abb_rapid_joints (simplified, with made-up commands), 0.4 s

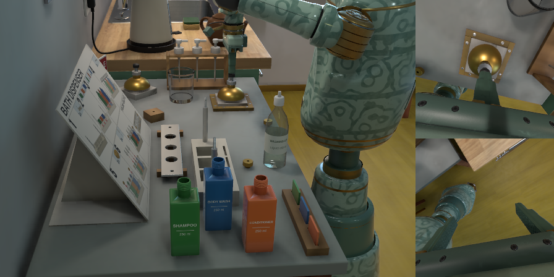R joints 50 126 -28 137 157 -106 57, 216 -410 262, 1 0 -100, 0 -100 0, 110. L joints 112 3 -109 96 -97 85 -97, 387 -45 121, 0 0 -100, 35 -94 0, 0. Torso joints 409. Base. Camera 106 1564 651, 20 -88 -43, -97 -22 1
T_ROB_R: MoveAbsJ [49.9,126.1,-28.0,136.6,156.6,-105.6,56.8], v10, fine, tool0;
T_ROB_R: g_MoveTo 110.0;
T_ROB_L: MoveAbsJ [111.8,2.6,-108.9,95.6,-97.4,84.5,-97.0], v10, fine, tool0;
T_ROB_L: g_MoveTo 0.0;
Set_torso [408.9];
Set_base [0.0,0.0,0.0];

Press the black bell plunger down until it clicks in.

T_ROB_R: MoveAbsJ [49.9,126.0,-28.0,136.7,156.5,-105.5,56.8], v10, fine, tool0;
T_ROB_L: MoveAbsJ [112.2,2.7,-108.6,95.6,-97.1,84.9,-97.2], v20, fine, tool0;
T_ROB_L: g_MoveTo 54.5;
Set_base [0.0,0.1,0.0];
